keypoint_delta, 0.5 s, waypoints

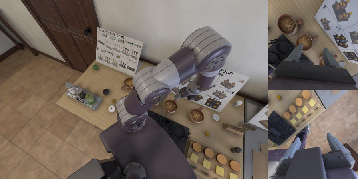R 435 517 -168, 1 100 -1, 57 -1 -82, 94. L 304 656 328, -4 98 17, 98 0 19, 70. Base. Head 55 60. Camera 1690, 0 87 50, 100 0 0

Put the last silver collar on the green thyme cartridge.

R501500500499500500499501500 L676540427527492484530493566 B500500500 E499500
